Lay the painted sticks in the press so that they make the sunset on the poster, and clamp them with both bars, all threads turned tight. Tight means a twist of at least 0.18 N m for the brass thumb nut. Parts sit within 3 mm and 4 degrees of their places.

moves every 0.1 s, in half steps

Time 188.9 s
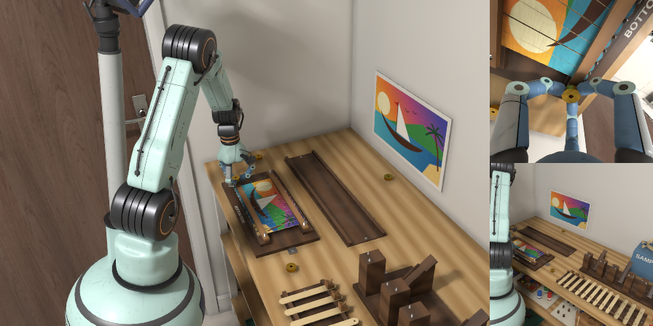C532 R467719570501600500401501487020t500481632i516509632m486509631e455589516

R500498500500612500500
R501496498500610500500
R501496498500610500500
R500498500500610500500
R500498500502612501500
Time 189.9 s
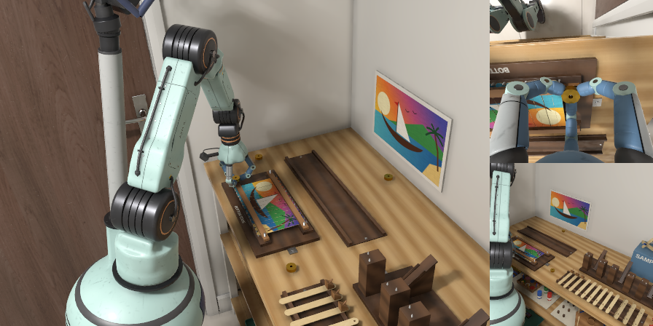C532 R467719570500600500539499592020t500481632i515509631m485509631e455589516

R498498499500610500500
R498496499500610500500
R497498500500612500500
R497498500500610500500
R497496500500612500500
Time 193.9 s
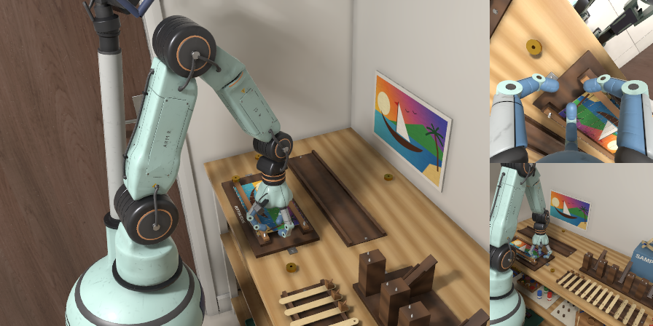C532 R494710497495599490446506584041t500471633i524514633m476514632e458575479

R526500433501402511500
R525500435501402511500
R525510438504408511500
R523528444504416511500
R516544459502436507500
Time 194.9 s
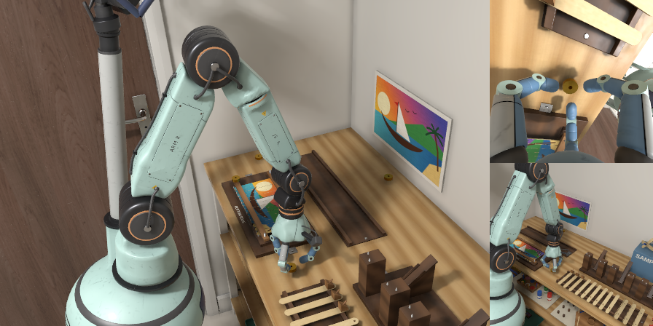C532 R503721476494599488401493489041t500471633i524514633m475514632e470580476

hold
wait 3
R500502500
hold
hold
hold
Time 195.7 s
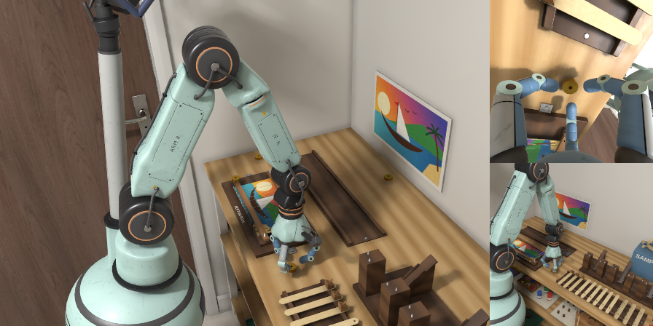C532 R503721476495599488401493489041t500471633i524514633m475514632e470580476

R501516498
R500530497
R500530497498500499500
R500522500
hold
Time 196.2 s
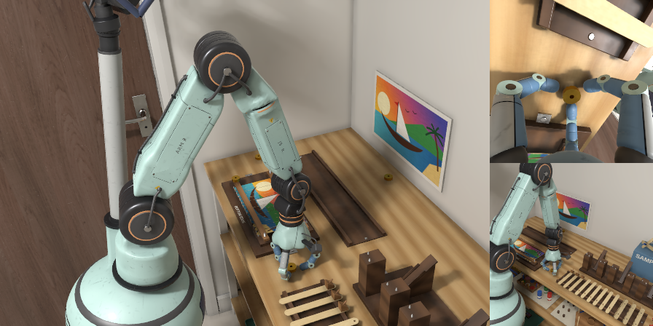C532 R503727475495599487401494489041t500472632i524514633m476514632e475584477

R500504500
Rt500506501i496497500m503498501
hold
Ri496497500
Rt500503500i496498500m503497501
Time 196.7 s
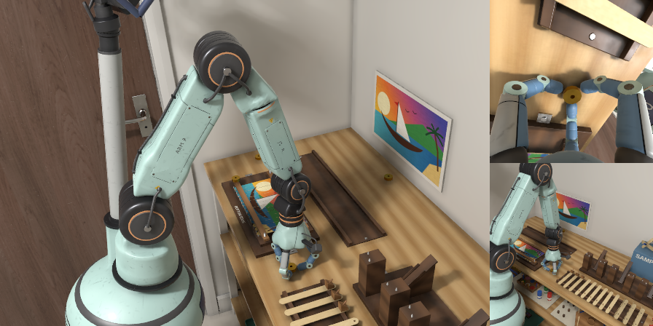C532 R503727475496599487401494489031t500477632i521511633m479513632e475584477

Ri496498500m503497501
Rt500502500i496498500m503497500
Rt500503501i496498500m504498501
Ri496498500m504498501
Rt500500501i499500500m499501501
Rt500500499i497498498m502499499
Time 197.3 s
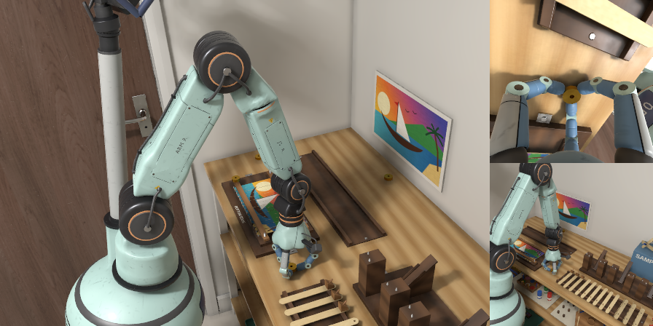C532 R503727475496599487401494489023t500480633i517509633m483510633e475584477

Rt500501498i495497496m504498497
hold
hold
Ri496499498m503498499
hold
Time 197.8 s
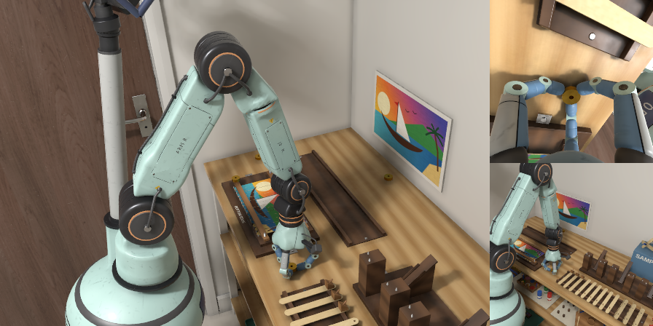C532 R503727475495599487401494489022t500480631i516508632m483510631e475584478

hold
R500486500503500500500
R500468500507500498500
R497446500507500498500
R494432508505500497500
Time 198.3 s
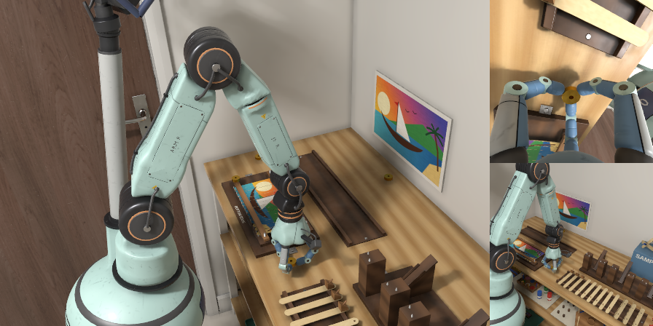C532 R503720475497600491401496489023t500480631i516509632m483509632e469580475

R479440532505498497500
R463460558507496498500
R455482574508494499500
R454494578507494498500
R453500576507496498500
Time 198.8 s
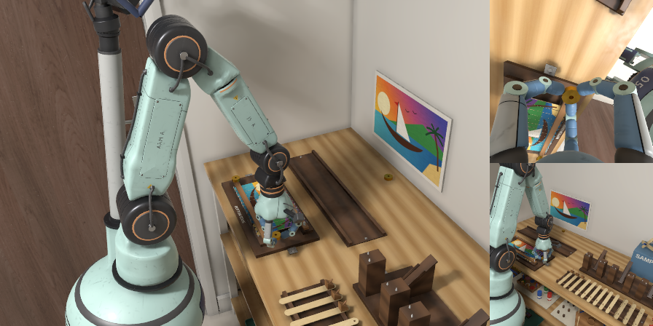C532 R493711491500600496401500484023t500480631i516509632m483509632e454573476

R457504568508496499500m504498498
R468510551i497498499
R479514535503498500500
R490510518
hold
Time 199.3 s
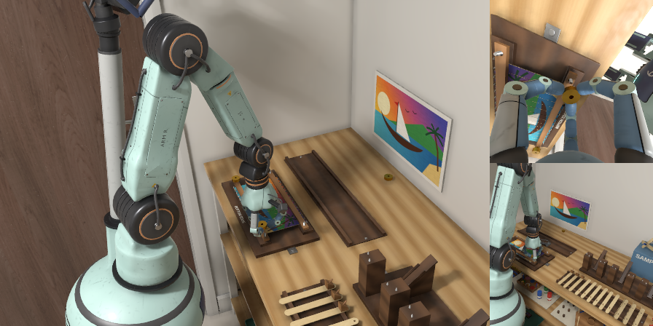C532 R486713503501600500402501482023t500480631i516508632m483509632e454573479

Rm504499498
hold
hold
R505508494497500503500
R507514488495500503500
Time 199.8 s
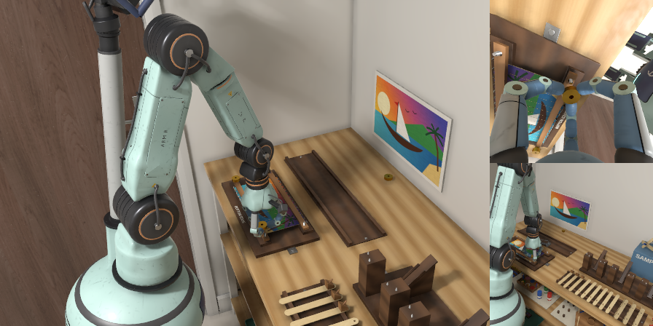C532 R486714503500600499402500482023t500480631i516508632m483509632e455574479

R506514492495500503500
R503510497495500503500
R501508498
R500506500m504498498
R500506500
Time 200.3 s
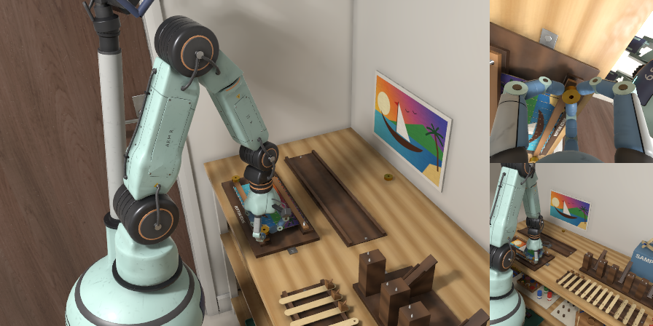C532 R487717501498600496402497482023t500480631i516508632m483509632e459576482

R500506500
R500508500
R500508500
R500504500501500498500m504498497
R500502500505500497500t500501500i498500499
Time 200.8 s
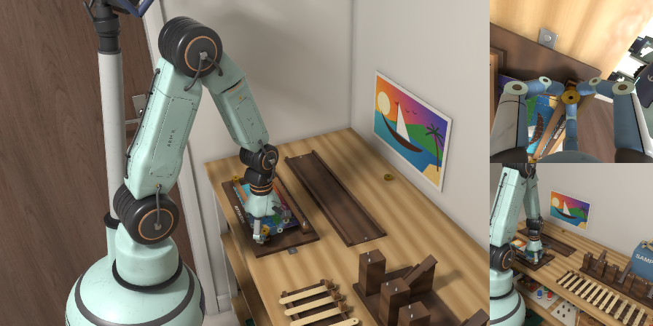C532 R487718501498600496402498482022t500480631i516508632m483509632e460576482

R500502500505500497500m503498498
R501500498505500497500
hold
Ri499500500m503498498
hold
Ri498499499m504498497
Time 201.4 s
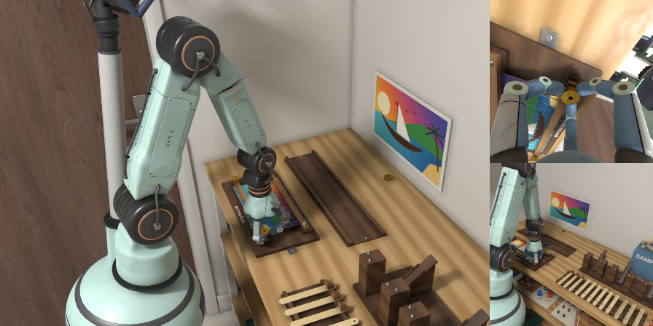C532 R487718501501600500402501482023t500480632i515508632m482509632e459576481

R500500500500508500500t500503499i496498498m506496496
R500502500500546500500t500506497i492496495m510494493
R499502502500588500500t500507496i490495494m512493492
R499500502500610500500t500505497i492497496m510494493
R500500500500614500500t500506497i490497495m511493493
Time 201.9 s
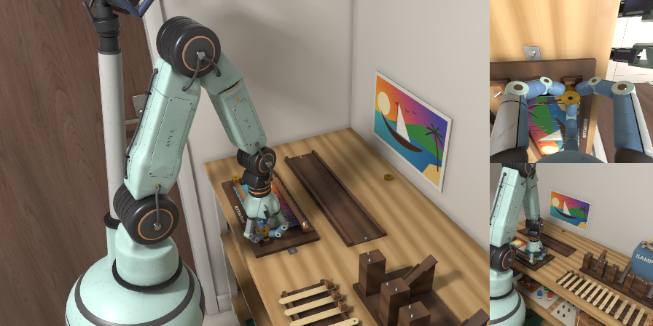C532 R487718502501600500407501537020t500481631i515507631m484509631e459576482

R502500501500612500500t500507496i489496494m512492492
R502500501501612498500t500508496i488496494m512491491
R502500501501614498500
R502500501502614501500
R503500500502612501500
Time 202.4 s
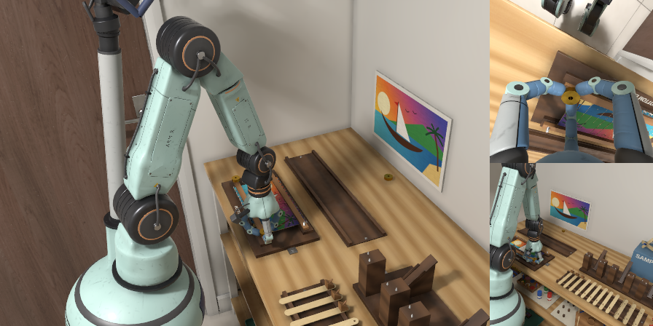C532 R487719502501600500488500599020t500482631i515507631m484509631e459576482

R503500500500612500500
R503500500500612500500
R503500500500612500500
R503500500500612500500
R501500498500614500500
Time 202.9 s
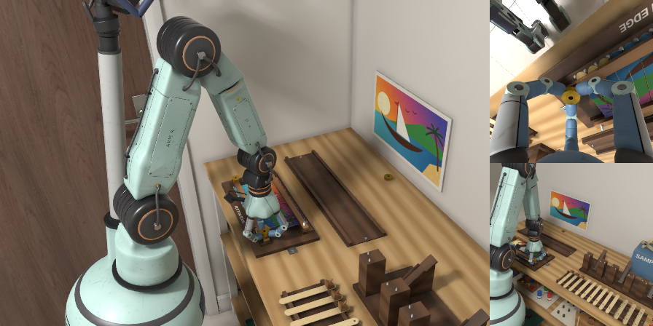C532 R487719502500600500581500558020t500482631i515507631m484509631e460576482

R501500498500614500500t500507495i487497493
R501500498500614500500
R501500498500612500500
R500500497500614500500
R500500497500612500500
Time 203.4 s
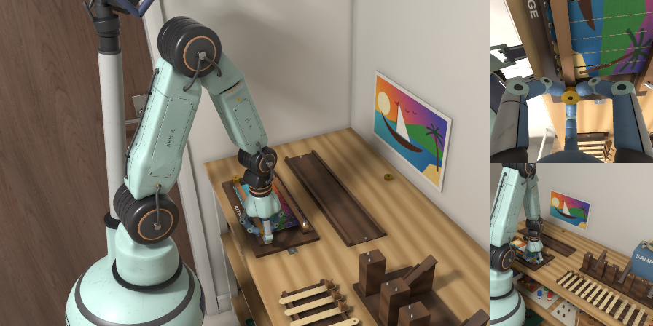C532 R487719502500600500590500457020t500481631i515507631m484509631e460576482

R500500497500612500500
R498500499500614500500
R498500499500616500500
R498500499500612500500
R498500499500612500500t500506497i491498496m509493494
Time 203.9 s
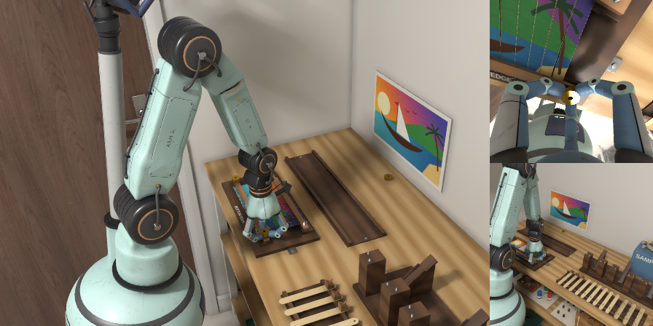C532 R488719502500600500505500400020t500481631i515507631m484509631e460576482

R498500499500612500500t500502499i497499499m503498498
R497500500500606500500t500499500i501500500m499500500
R499500502500566500500t500497500i502502500m498501500
Rt500496500i503503500m497502500
hold
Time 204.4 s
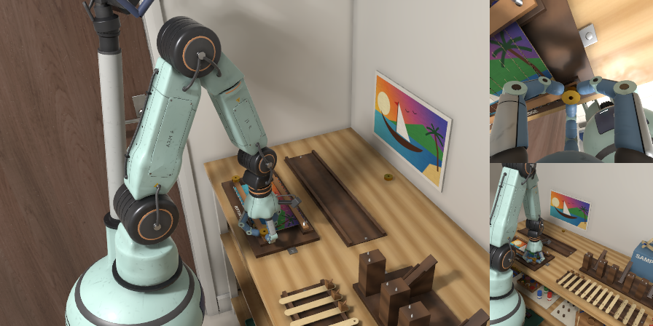C532 R487719502501600500438501422026t500478631i518508632m482510631e460576482

Rm498501500
R500500500500492500500m499500500
R500500500500454500500i502502500
R500500500500412500500t500499501m499501501
R500498500500394500500i502502501
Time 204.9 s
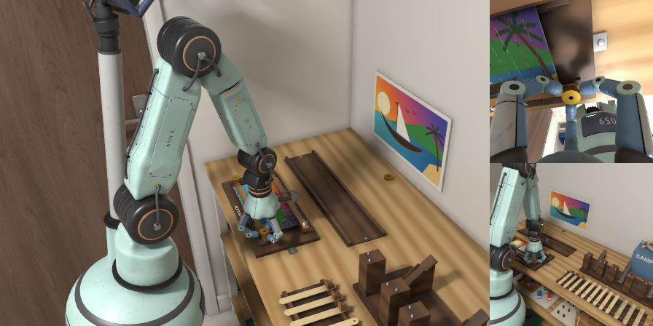C532 R487719502501600500469501405031t500476632i520511632m480511631e460576482

R500498500500392500500
R500498500500390500500
R500500500500388500500
R500500500500390500500
R500500500500392500500
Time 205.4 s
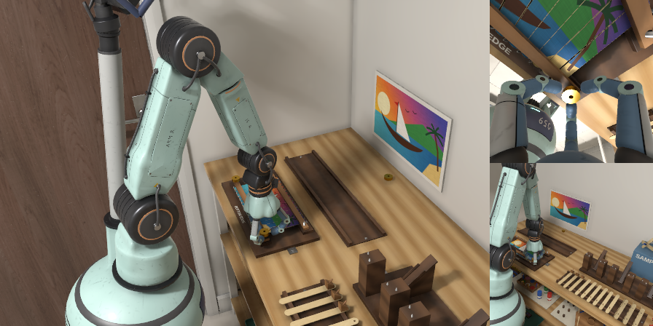C532 R487718502500600500566500425033t500476632i521512633m479512632e459576482

R500500500500390500500
R500500500500388500500
R500500500500390500500
R500500500500390500500
R500500500500390500500
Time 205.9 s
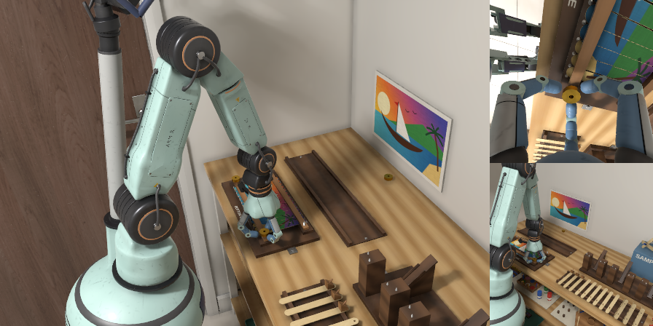C532 R487718502501600500598499518033t500476632i521512633m479512632e459576482

R500500500500390500500
R500500500500390500500
R500500500500390500500
R500500500500388500500
R500500500500390500500
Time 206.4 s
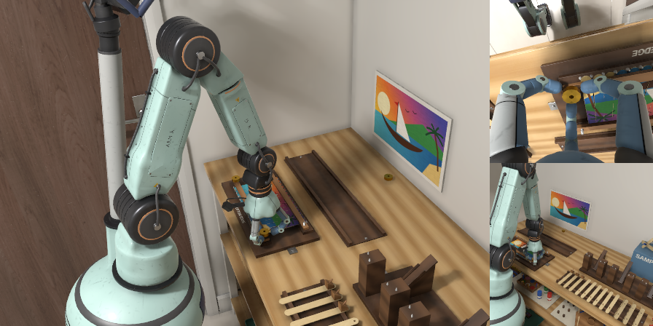C532 R487718502501600501533499594033t500476632i521512633m479512632e459576482

R500500500500392500500
R500500500500388500500
R500500500500388500500
R500500500498390499500
R500500500498392499500
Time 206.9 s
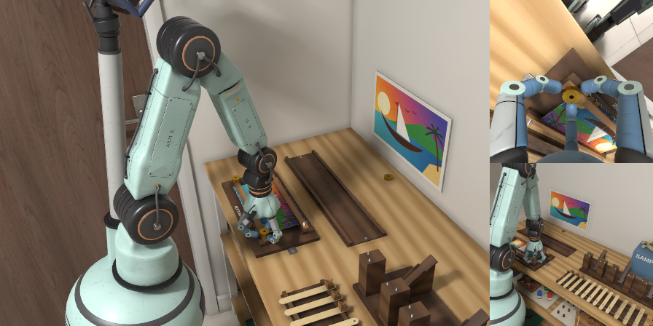C532 R487718502501600500435500576033t500476632i521512633m479512632e459576482

R500500500500390500500
R500500500500390500500
R500500500500390500500t500505500i496497500m504498500
R500500500500390500500
R501500498500398500500t500505500i495497500m504498500
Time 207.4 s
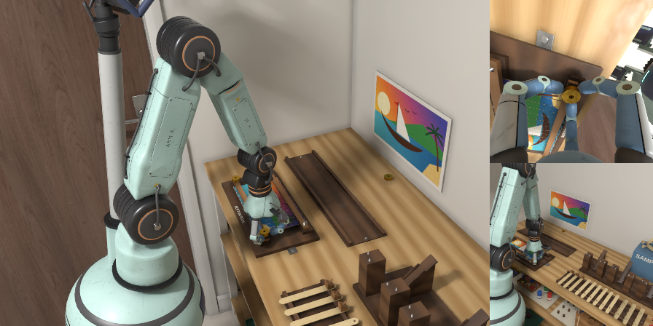C532 R487718502501600500402501482027t500479632i519510633m482511632e459576482

R500500500500438500500t500503500i495498500m504498500
R500500500500478500500t500498500i495498500m500500501
Rt500500499i497498498m503499498
Rt500505497i492495494m508496495
R500500500500508500500t500505497i494496494m507497495
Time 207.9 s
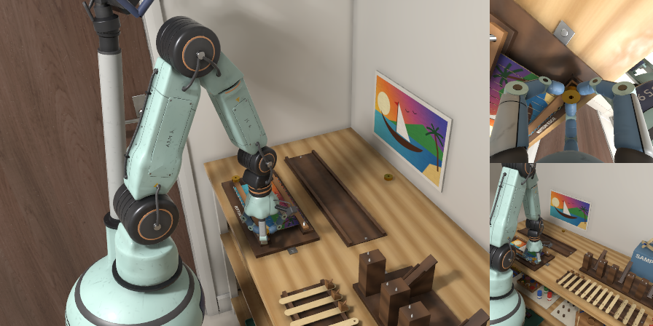C532 R487718502501600500411500455023t500480632i515509633m482509632e459576482

R500500500500546500500i493496495m508497496
R500500500500588500500t500504497i492496494m509496495
R500498500500606500500t500506497i490495494m509495494
R500498500500610500500i489495492m510494493
R500500500500610500500t500508496i487494492m512493492
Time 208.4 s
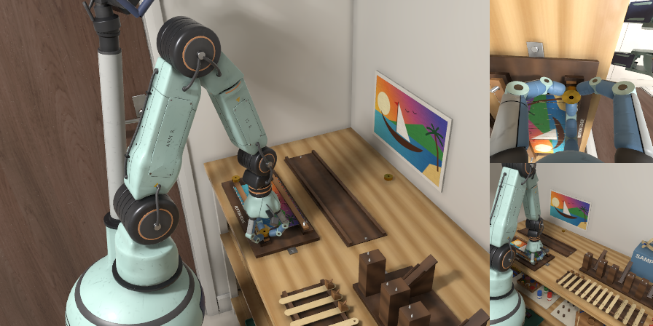C532 R487718502500600500404500528021t500481631i516508632m484509632e459576482

R500498500500612500500t500508495i486493490m513493491
R500498500500612500500
R500498500500612500500
R500498500500612500500i486494491
R500498500500612500500
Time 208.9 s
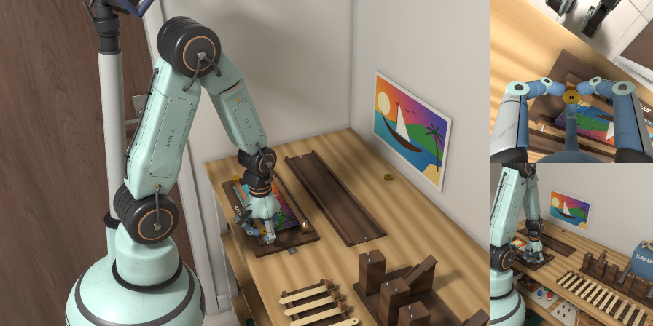C532 R487719502501600500478500598020t500482631i516508632m484509631e460576482

R500498500500610500500
R500498500500608500500
R500498500500610500500
R500498500500610500500
R500498500500612500500
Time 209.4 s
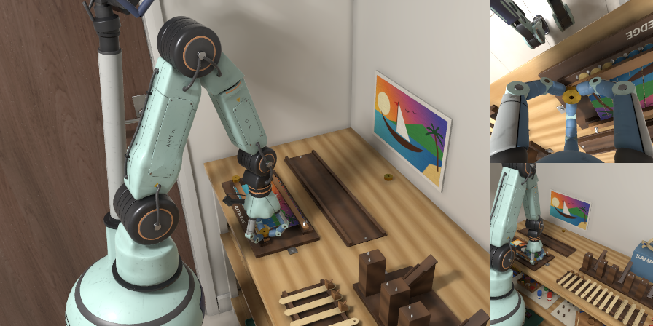C532 R487719502500600500573500568020t500482631i516508632m484509631e460576482

R500498500501610498500
R500498500501610498500
R500498500500610500500
R501498498502610501500
R501498498500610500500
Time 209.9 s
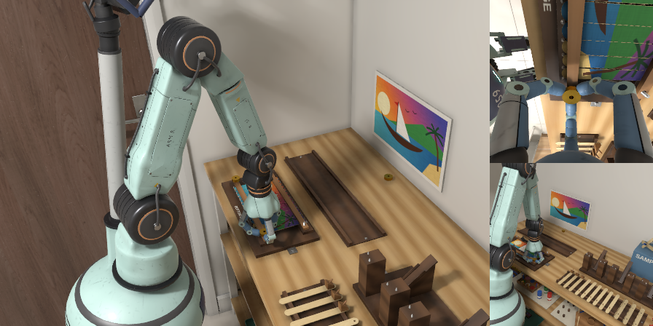C532 R487719502501600500596500471020t500482631i516508632m484508631e460576482

R500498500500610500500
R500498500500612500500
R500498500500610500500
R500498500500612500500
R501498498500610500500
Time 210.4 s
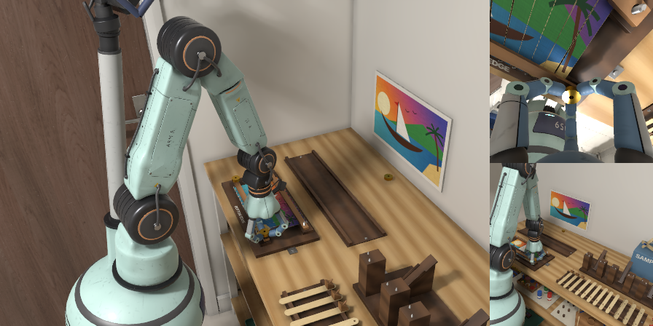C532 R487719502501600500523500403020t500481631i516508632m484508631e460576482

R500498500500610500500t500506496i489496493m509495494
R500498500500612500500t500502499i496499498m504498498
R500496500500604500500t500499500i501500500m499501500
R500498500500564500500t500497500i503501500m498502500
Rt500496500i504502500m497502500
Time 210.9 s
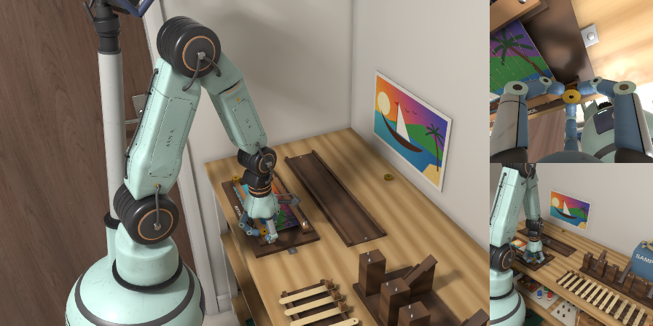C532 R487719502501600500438501422024t500480632i518509633m483510632e459576482

hold
Ri503502500m498501500
R500500500500492500500i502502500m498501500
R500500500500454500500
R500500500500412500500t500499500m499501500
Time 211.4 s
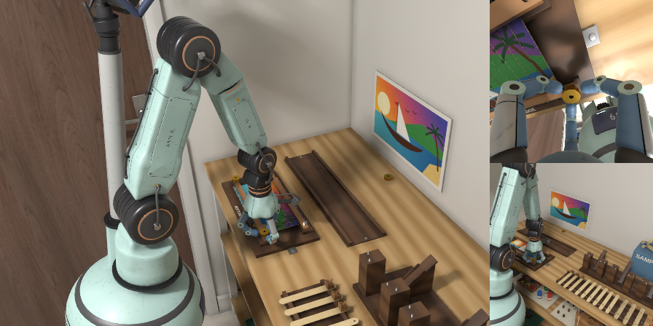C532 R487718502501600500449500414032t500476632i521512632m479511632e459576482

R500500500500394500500t500499501
R500500500500388500500
R500500500500388500500
R500500500500388500500
R500500500500390500500
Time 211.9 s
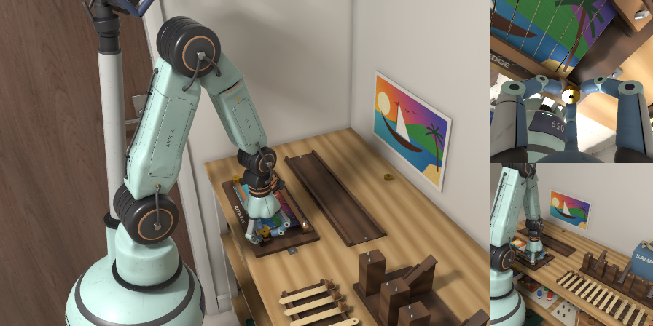C532 R487718502501600500549500413033t500475633i521512632m479512632e459576482

R500500500500392500500
R500500500500390500500
R500500500500388500500
R500500500500390500500
R500500500500390500500
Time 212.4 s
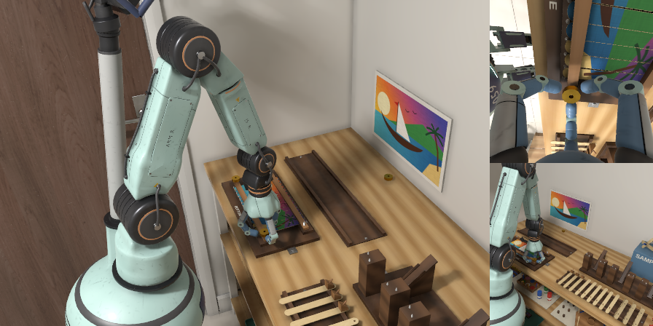C532 R487718502501600500600499498033t500475633i521512632m479512632e459576482

R500500500500390500500
R500500500500388500500
R500500500500390500500
R500500500500390500500
R500500500500390500500
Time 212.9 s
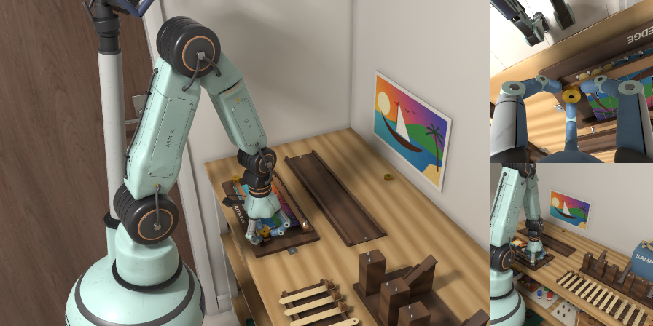C532 R487718502501600501552499585033t500475633i521512632m479512632e459576482

R500500500500388500500
R500500500498390499500
R500500500498390499500
R500500500500390500500
R500500500500390500500
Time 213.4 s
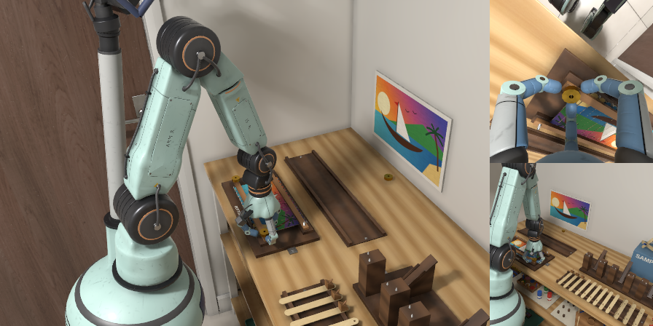C532 R487718502501600500452500588033t500475633i521512632m479512632e459576482

R500500500500390500500
R500500500500390500500
R501500498500390500500
R500500500500390500500t500505500i496498500m504498500
R500500500500390500500
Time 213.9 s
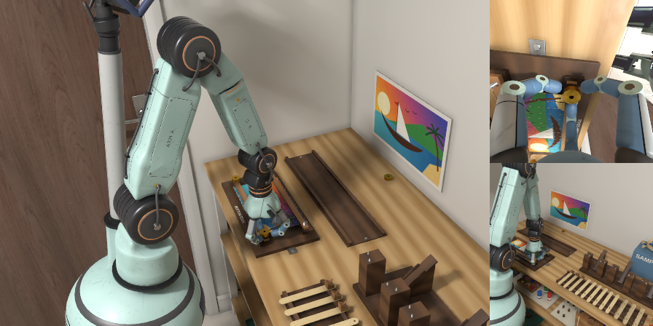C532 R487718502500600500400500502032t500476633i521512632m480512632e460576482

R500500500500398500500t500505500i496498500
R500500500500434500500t500504500i496498500m504498500
Ri496498500m500501500
Rt500500499i498499499m502499499
Rt500504496i493495495m508496495
